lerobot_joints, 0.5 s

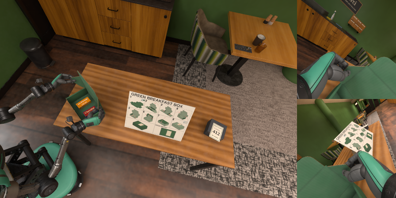R joints 28 12 -13 115 -9 -53 102, 655 -146 180, 76 59 -27, 61 -79 0, 0, tips 16 39 123, 21 51 125, 4 53 126, -12 56 121, -30 49 109. L joints 29 16 -17 115 -11 -53 109, 655 148 179, 78 -57 -26, -59 -80 -1, 0, tips 15 -42 124, 20 -54 125, 4 -55 125, -12 -57 121, -28 -52 109. Torso joints 181. Base. Camera 543 -604 1065, 39 29 -87, 71 -69 9
{"right_j1.pos": 28.0, "right_j2.pos": 11.6, "right_j3.pos": -13.5, "right_j4.pos": 114.8, "right_j5.pos": -8.5, "right_j6.pos": -53.4, "right_j7.pos": 101.9, "right_grip.pos": 0, "right_thumb_x.pos": 15.6, "right_thumb_y.pos": 39.1, "right_thumb_z.pos": 123.3, "right_index_x.pos": 21.2, "right_index_y.pos": 51.1, "right_index_z.pos": 125.2, "right_middle_x.pos": 3.8, "right_middle_y.pos": 53.0, "right_middle_z.pos": 125.6, "right_ring_x.pos": -12.3, "right_ring_y.pos": 56.2, "right_ring_z.pos": 121.4, "right_little_x.pos": -29.6, "right_little_y.pos": 49.1, "right_little_z.pos": 109.0, "left_j1.pos": 28.6, "left_j2.pos": 16.1, "left_j3.pos": -16.7, "left_j4.pos": 114.7, "left_j5.pos": -10.8, "left_j6.pos": -53.1, "left_j7.pos": 109.5, "left_grip.pos": 0, "left_thumb_x.pos": 15.0, "left_thumb_y.pos": -42.2, "left_thumb_z.pos": 123.8, "left_index_x.pos": 20.3, "left_index_y.pos": -54.2, "left_index_z.pos": 125.0, "left_middle_x.pos": 3.9, "left_middle_y.pos": -55.3, "left_middle_z.pos": 125.1, "left_ring_x.pos": -12.2, "left_ring_y.pos": -57.4, "left_ring_z.pos": 121.3, "left_little_x.pos": -27.6, "left_little_y.pos": -51.7, "left_little_z.pos": 109.1, "t1.pos": 181.1, "forward.pos": 0.0, "left.pos": 0.0, "turn_left.pos": 0.0}

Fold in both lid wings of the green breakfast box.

{"right_j1.pos": 29.1, "right_j2.pos": 6.5, "right_j3.pos": -22.8, "right_j4.pos": 114.6, "right_j5.pos": -30.9, "right_j6.pos": -62.8, "right_j7.pos": 116.8, "right_grip.pos": 0, "right_thumb_x.pos": 17.3, "right_thumb_y.pos": 59.4, "right_thumb_z.pos": 114.3, "right_index_x.pos": 20.0, "right_index_y.pos": 37.7, "right_index_z.pos": 119.3, "right_middle_x.pos": 4.8, "right_middle_y.pos": 44.9, "right_middle_z.pos": 121.5, "right_ring_x.pos": -11.7, "right_ring_y.pos": 53.6, "right_ring_z.pos": 120.0, "right_little_x.pos": -20.3, "right_little_y.pos": 48.9, "right_little_z.pos": 108.6, "left_j1.pos": 30.3, "left_j2.pos": 9.9, "left_j3.pos": -25.6, "left_j4.pos": 114.0, "left_j5.pos": -31.9, "left_j6.pos": -64.4, "left_j7.pos": 122.2, "left_grip.pos": 0, "left_thumb_x.pos": 17.7, "left_thumb_y.pos": -65.0, "left_thumb_z.pos": 113.3, "left_index_x.pos": 19.7, "left_index_y.pos": -40.6, "left_index_z.pos": 119.1, "left_middle_x.pos": 3.9, "left_middle_y.pos": -48.1, "left_middle_z.pos": 121.5, "left_ring_x.pos": -11.9, "left_ring_y.pos": -54.4, "left_ring_z.pos": 120.2, "left_little_x.pos": -27.7, "left_little_y.pos": -51.6, "left_little_z.pos": 109.1, "t1.pos": 181.3, "forward.pos": 0.1, "left.pos": 0.0, "turn_left.pos": 0.0}
